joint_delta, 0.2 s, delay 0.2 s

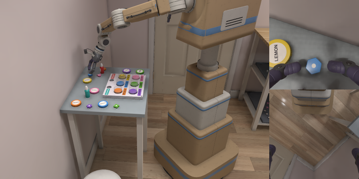R joints 118 -14 -90 90 -83 26 106, 283 29 1096, 0 0 -100, 0 100 0, 126, tips 0 -74 146, 0 74 147. L joints 67 46 -99 48 -53 -24 -103, 441 611 807, 14 47 -87, 96 -28 0, 39, tips 0 28 130, 0 -27 131. Torso joints 563. Base. Camera -893 1078 1559, 72 -44 -54, -53 -85 -2

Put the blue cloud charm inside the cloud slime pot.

R500500499498500500498500 L474472492450534511488499t500500501i500500500 B500500500
